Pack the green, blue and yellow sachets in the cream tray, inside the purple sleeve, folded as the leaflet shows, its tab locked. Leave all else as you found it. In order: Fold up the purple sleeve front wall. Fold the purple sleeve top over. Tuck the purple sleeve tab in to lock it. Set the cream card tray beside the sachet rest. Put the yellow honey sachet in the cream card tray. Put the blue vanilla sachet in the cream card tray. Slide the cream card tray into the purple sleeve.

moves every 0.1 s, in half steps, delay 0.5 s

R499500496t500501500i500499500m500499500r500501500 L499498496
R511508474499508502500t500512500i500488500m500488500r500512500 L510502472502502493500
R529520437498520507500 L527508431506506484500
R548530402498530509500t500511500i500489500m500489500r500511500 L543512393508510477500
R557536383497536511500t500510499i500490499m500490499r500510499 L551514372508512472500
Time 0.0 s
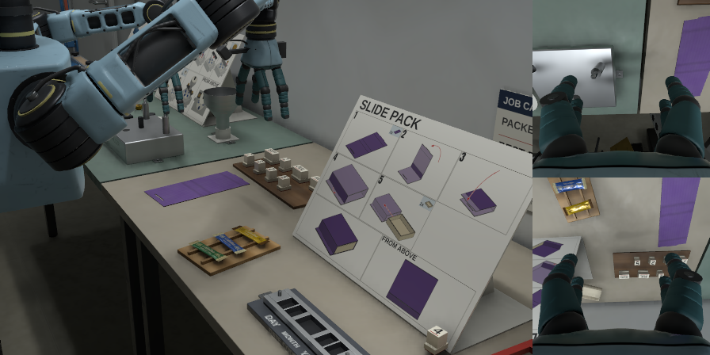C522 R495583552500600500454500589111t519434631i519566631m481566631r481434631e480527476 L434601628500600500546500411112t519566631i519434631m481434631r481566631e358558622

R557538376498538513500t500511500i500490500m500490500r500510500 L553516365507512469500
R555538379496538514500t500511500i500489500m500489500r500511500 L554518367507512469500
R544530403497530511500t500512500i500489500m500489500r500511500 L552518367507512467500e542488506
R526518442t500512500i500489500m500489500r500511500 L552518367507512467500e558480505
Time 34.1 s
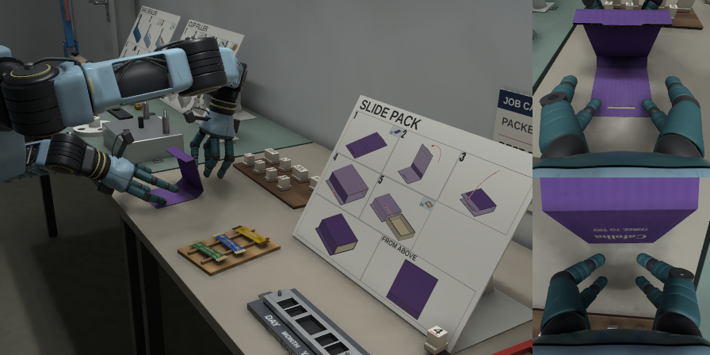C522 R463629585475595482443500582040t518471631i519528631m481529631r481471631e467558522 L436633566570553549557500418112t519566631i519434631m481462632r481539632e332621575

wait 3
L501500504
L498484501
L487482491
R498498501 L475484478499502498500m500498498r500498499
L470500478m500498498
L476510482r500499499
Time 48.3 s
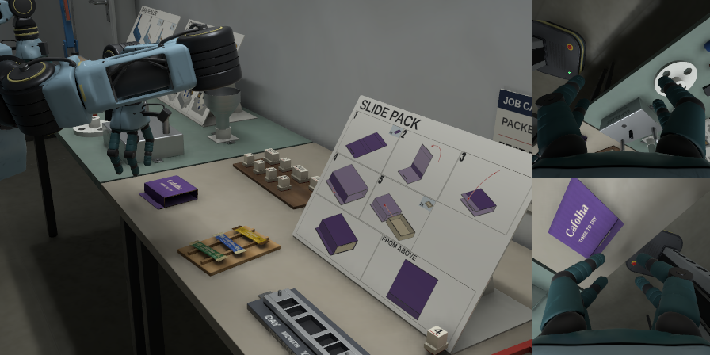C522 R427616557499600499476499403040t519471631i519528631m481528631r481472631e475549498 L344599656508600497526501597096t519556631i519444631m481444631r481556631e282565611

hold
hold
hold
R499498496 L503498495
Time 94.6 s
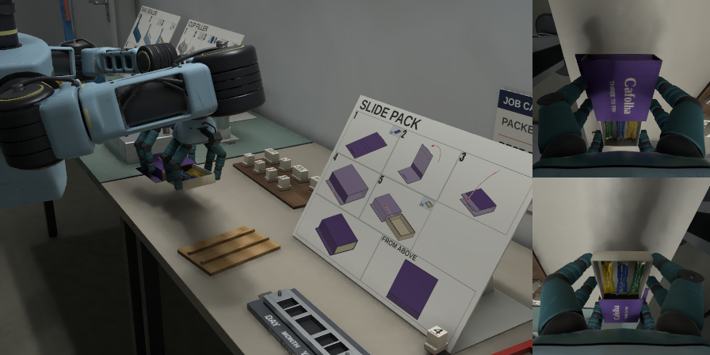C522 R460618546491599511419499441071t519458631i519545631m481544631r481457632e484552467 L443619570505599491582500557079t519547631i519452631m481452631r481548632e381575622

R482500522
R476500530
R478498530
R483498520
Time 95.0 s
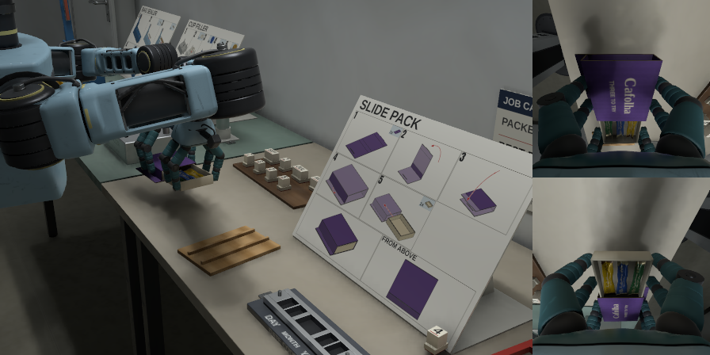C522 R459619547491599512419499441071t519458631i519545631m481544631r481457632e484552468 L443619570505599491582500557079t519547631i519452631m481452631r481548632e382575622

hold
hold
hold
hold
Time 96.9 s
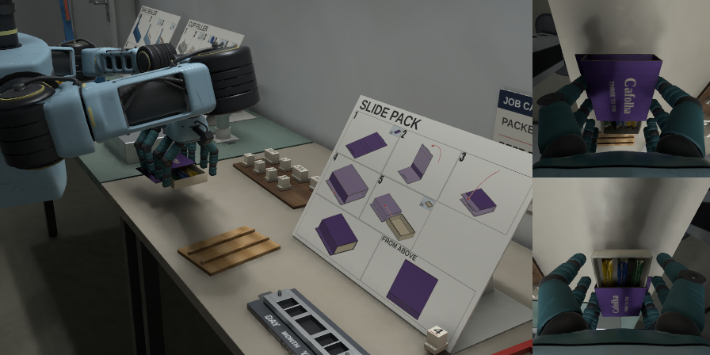C522 R455619553491599512419499441092t519446631i519555631m481554631r481446632e482552474 L443619570505599491582500557079t519547631i519452631m481452631r481548632e382575622

R484508434
R454504445
R439502470e500492492
R439500499e498490521
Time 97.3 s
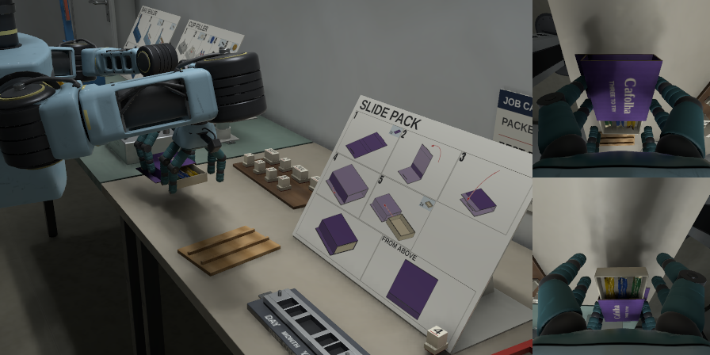C522 R461620544488598517418500443092t519446631i519555631m481554631r481446632e486554461 L443619570506599491582500557079t519547631i519452631m481452631r481548632e382575622

R446498529e495494552
R453498545e493496561 Lr500489500
R457498551
R462500547
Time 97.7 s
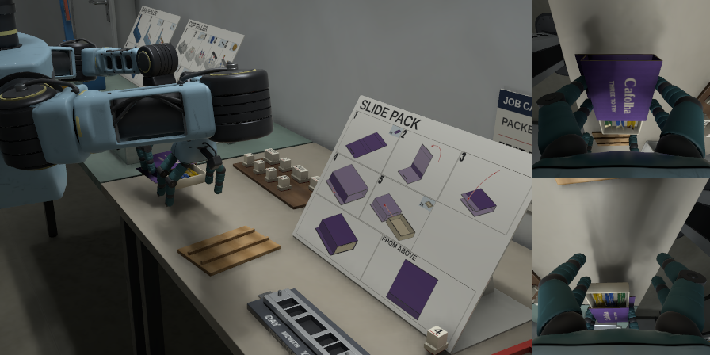C522 R456622534485597521418499443092t519446631i519555631m481554631r481446632e487555451 L443619570505599492582500557079t519547631i519452631m481452631r481548632e381575622

R469498536
R478500525
R488498514
hold
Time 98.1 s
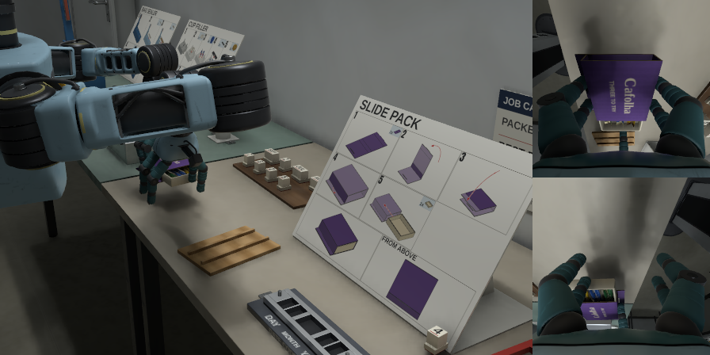C522 R448622541484597520418499443092t519446631i519555631m481554631r481446632e486554460 L443619570505599492582500557079t519547631i519452631m481452631r481548631e382575622

hold
hold
hold
R516482476497500497500 L499522498
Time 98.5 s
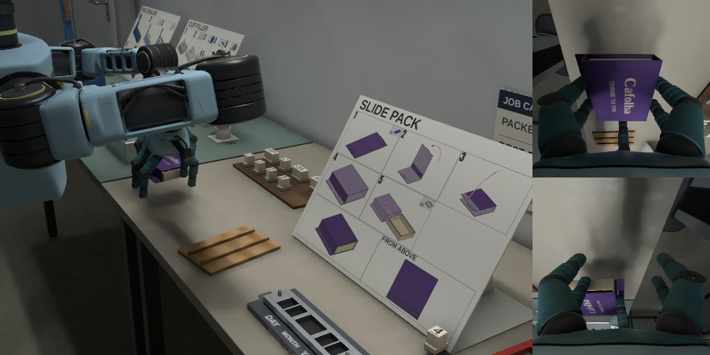C522 R444622546484597520418498443092t519446631i519555631m481554631r481446632e485554467 L443619570505599492582500557079t519547631i519452631m481452631r481548631e382575622

R533466457494500495500 L499546498500502500500
R547452442491500492500 L500564500
R550448437489500493500 L500568500501502498500
R550446437487500491500 L500556500
R546450438488500493500 L498542499
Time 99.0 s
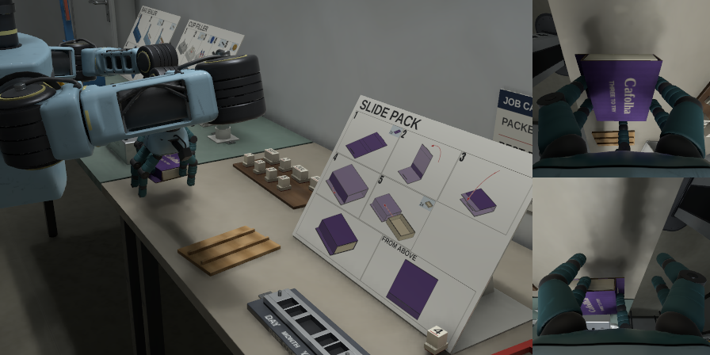C522 R444621546484597520418499443092t519446631i519555631m481554631r481446632e485554467 L443619570506599491582500557079t519547631i519452631m481452631r481548631e381576622

R532464455490500495500 L498526499
R517480474 L499514498500500500500
L499506498
hold
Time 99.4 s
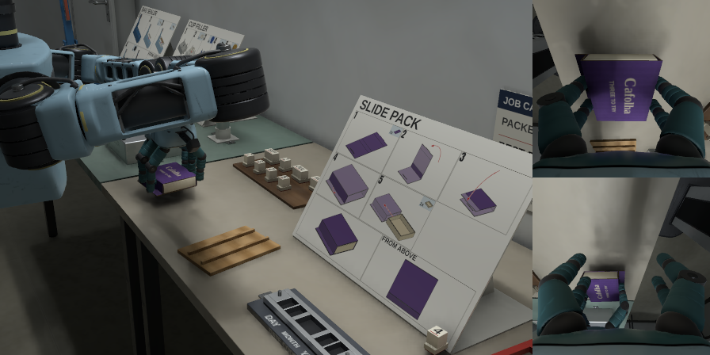C522 R452614537488598516418499443092t519446631i519555631m481554631r481446632e486549457 L443630570506599491583500556079t519547631i519452631m481452631r481548631e380579622

hold
hold
Lt500495501i500509501m500508501r500492501
Lt500498500i500503500m500503500r500497500
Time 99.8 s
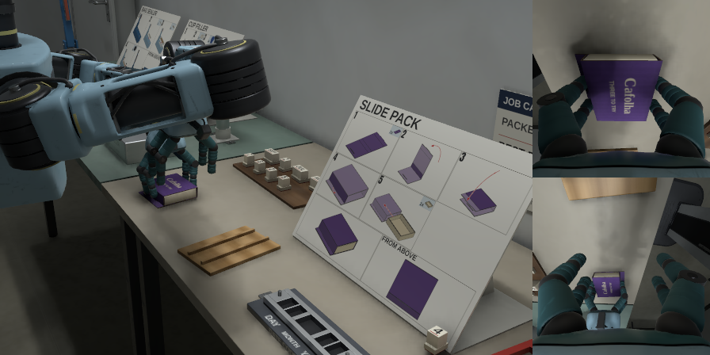C522 R457608531491599511418499443092t519446631i519555631m481554631r481446632e486547452 L443634570506599492583500556079t519547631i519452631m481452631r481548631e380580622

Lt500501500i500499500m500499500r500501500
Lt500503500i500497500m500497500r500503500
Lt500505500i500495500m500495500r500505500
Lt500512500i500488500m500488500r500512500
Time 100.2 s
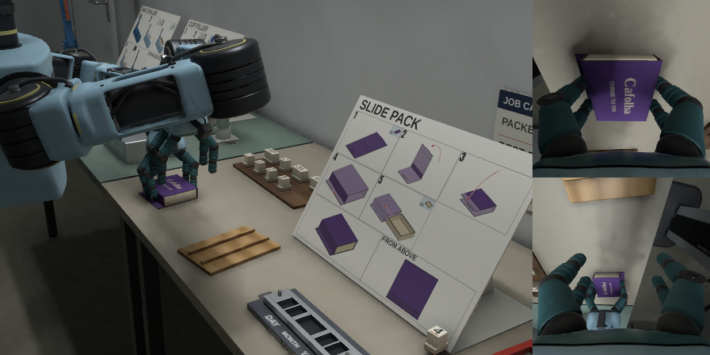C522 R457608530491599511418499443092t519446631i519555631m481554631r481446632e486546452 L443634570506599492583500556079t519547631i519452631m481452631r481548631e380580622

Lt500509500i500492500m500491500r500509500
hold
L499492498m500499500
L498456499e504478505
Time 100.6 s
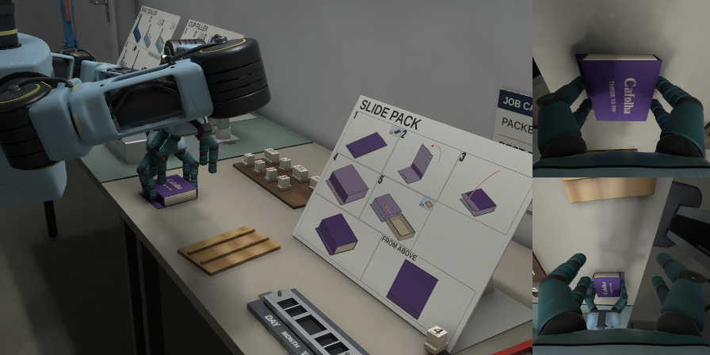C522 R457608531491599511418499443092t519446631i519555631m481554631r481446632e486546452 L443634570506599492583500556085t519550631i519449631m481449631r481550631e380580622

L494414502
L477388515
L457386530
L434396545
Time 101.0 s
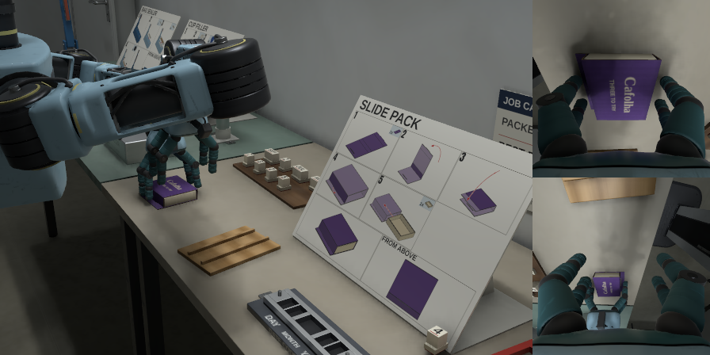C522 R457608531491599511418499443092t519446631i519555631m481554631r481446632e486546452 L443634570506599492583500556102t519559631i519441631m481441631r481559631e380580622

L426410552
L443438538
L467468521
hold
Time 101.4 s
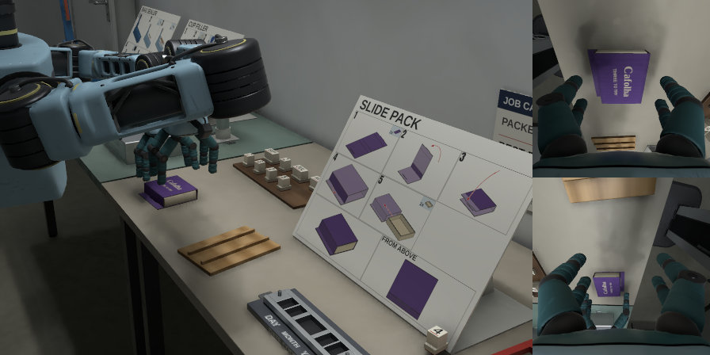C522 R457608530491599511418499443092t519446631i519555631m481554631r481446632e486546452 L441619573507599492583499556102t519559631i519441631m481441631r481560631e377573623

hold
hold
hold
hold
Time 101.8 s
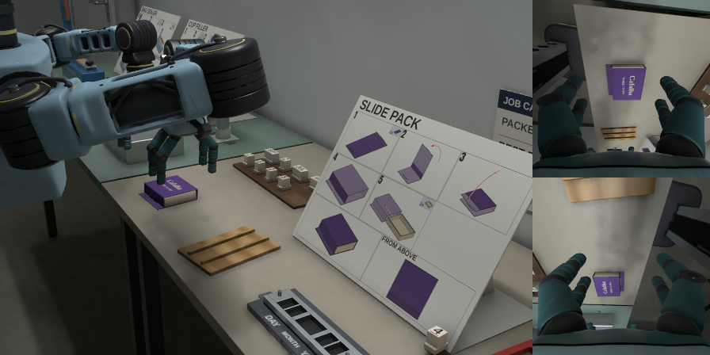C522 R457608531491599511418499443092t519446631i519555631m481554631r481446632e486546452 L431607580507599492583499556102t519559631i519441631m481441631r481560631e364567624

hold
hold
hold
hold
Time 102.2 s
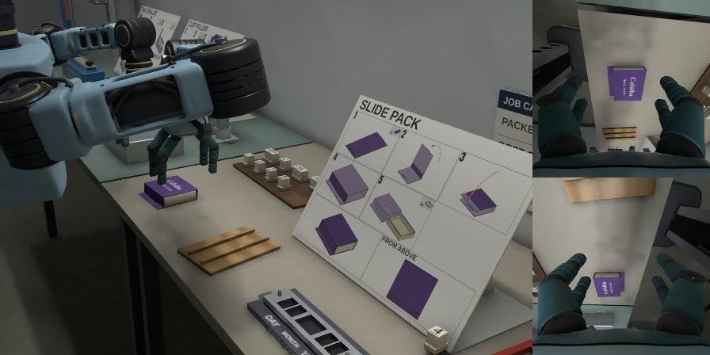C522 R457608531491599511418499443092t519446631i519555631m481554631r481446632e486546452 L431607580506599491583500556102t519559631i519441631m481441631r481560631e364567624

hold
hold
hold
hold
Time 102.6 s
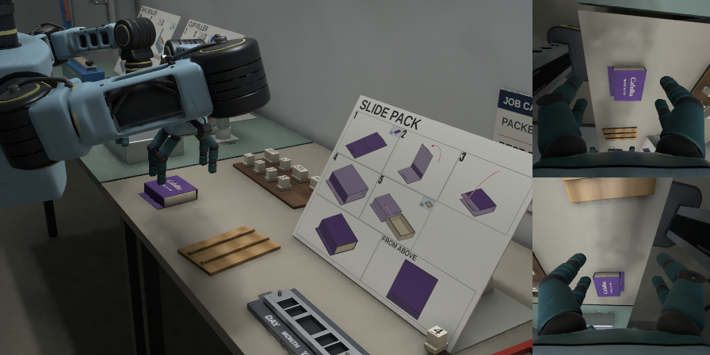C522 R457608531491599511418499443092t519446631i519555631m481554631r481446632e486546452 L431607580506599492583500556102t519559631i519441631m481441631r481560631e364567624

hold
hold
hold
hold
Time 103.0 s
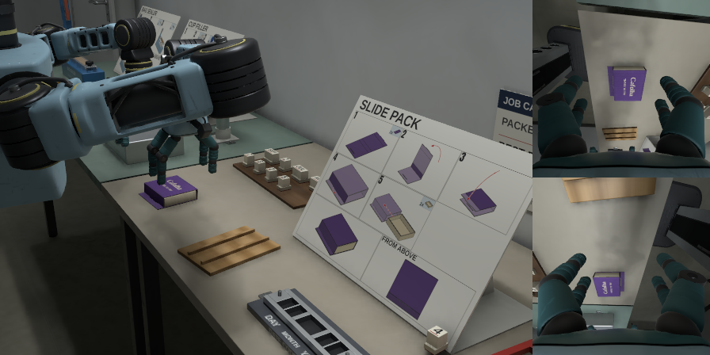C522 R457608531491599511418499443092t519446631i519555631m481554631r481446632e486546452 L431607580506599492583500556102t519559631i519441631m481441631r481560631e364567624

done
